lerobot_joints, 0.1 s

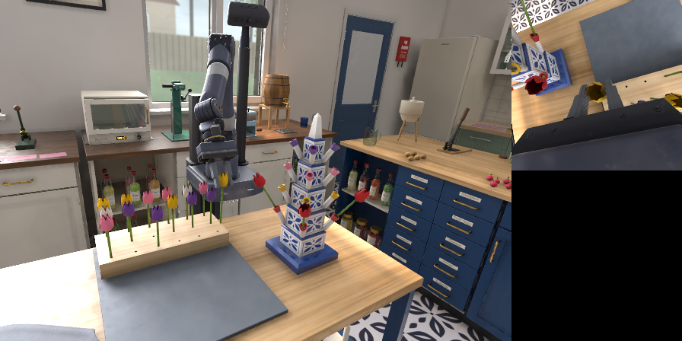R joints 31 17 103 29 35 -51, 483 -185 217, 54 -1 -84, -1 -100 1, 29. Torso joints 584. Base. Camera 1230 -529 553, -81 49 -34, 50 86 5
{"j1.pos": 31.3, "j2.pos": 16.5, "j3.pos": 102.9, "j4.pos": 28.9, "j5.pos": 34.8, "j6.pos": -51.1, "grip.pos": 26, "t1.pos": 583.6, "forward.pos": 0.0, "left.pos": 0.0, "turn_left.pos": 0.0}

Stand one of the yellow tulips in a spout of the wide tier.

{"j1.pos": 24.0, "j2.pos": 11.4, "j3.pos": 100.7, "j4.pos": 15.0, "j5.pos": 41.4, "j6.pos": -32.5, "grip.pos": 25, "t1.pos": 583.5, "forward.pos": 0.0, "left.pos": -0.1, "turn_left.pos": 0.0}
